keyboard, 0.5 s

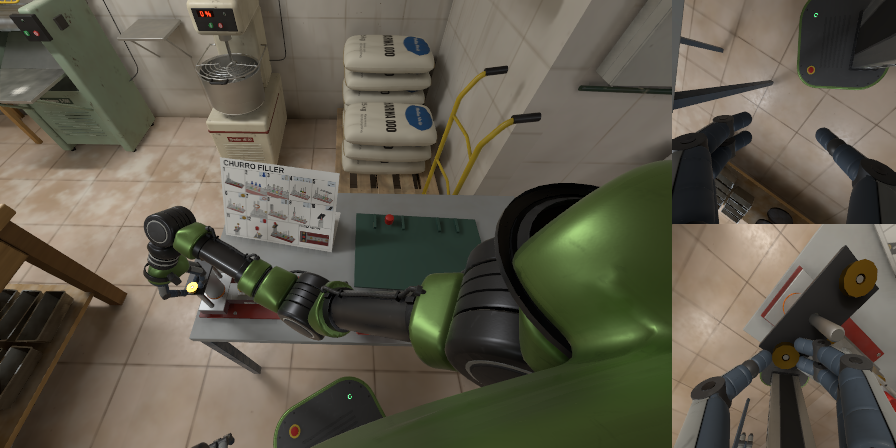R -393 712 300, 4 100 3, 72 -5 70, 25, tips 0 -22 145, 12 20 146, -12 20 147. L -241 839 -79, -11 96 25, 38 27 -88, 70, tips 0 44 145, 12 -43 147, -12 -43 147. Base. Head -28 54. Camera 1731, 0 81 58, 100 0 0

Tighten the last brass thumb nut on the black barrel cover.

R> a1 w1 e28 x21 thumb 0 9 -4 index 0 -7 -2 middle 0 -9 -3
